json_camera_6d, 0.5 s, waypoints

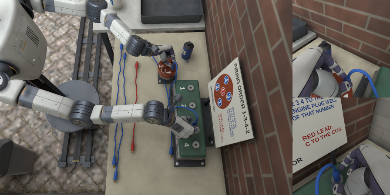R 203 113 877, 54 -6 84, 58 75 -32, 16, tips 15 25 124, 15 69 125, 6 43 74, -10 40 66, -21 39 59. L 130 -169 994, 52 65 56, -64 73 -25, 3, tips 21 -30 125, 17 -52 125, 6 -45 63, -10 -42 56, -22 -42 51. Base. Camera 1031, -3 -36 -93
{"right": {"position": [0.203, 0.113, 0.877], "rotation": [0.614, -0.655, -0.440, 0.576, 0.753, -0.317], "gripper": 0.016, "thumb": [0.015, 0.025, 0.124], "index": [0.015, 0.069, 0.125], "middle": [0.006, 0.043, 0.074], "ring": [-0.010, 0.040, 0.066], "little": [-0.021, 0.039, 0.059]}, "left": {"position": [0.130, -0.169, 0.994], "rotation": [0.566, 0.226, -0.793, -0.640, 0.726, -0.250], "gripper": 0.003, "thumb": [0.021, -0.030, 0.125], "index": [0.017, -0.052, 0.125], "middle": [0.006, -0.045, 0.063], "ring": [-0.010, -0.042, 0.056], "little": [-0.022, -0.042, 0.051]}, "base": [0.000, 0.000, 0.000]}

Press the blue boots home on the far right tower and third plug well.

{"right": {"position": [0.208, 0.115, 0.881], "rotation": [0.618, -0.653, -0.438, 0.576, 0.755, -0.313], "gripper": 0.016, "thumb": [0.015, 0.025, 0.124], "index": [0.015, 0.068, 0.125], "middle": [0.006, 0.043, 0.074], "ring": [-0.010, 0.040, 0.066], "little": [-0.021, 0.039, 0.059]}, "left": {"position": [0.132, -0.164, 0.997], "rotation": [0.586, 0.239, -0.774, -0.638, 0.726, -0.258], "gripper": 0.000, "thumb": [0.021, -0.029, 0.124], "index": [0.017, -0.053, 0.125], "middle": [0.006, -0.045, 0.063], "ring": [-0.011, -0.043, 0.055], "little": [-0.021, -0.041, 0.051]}, "base": [0.000, 0.000, 0.000]}
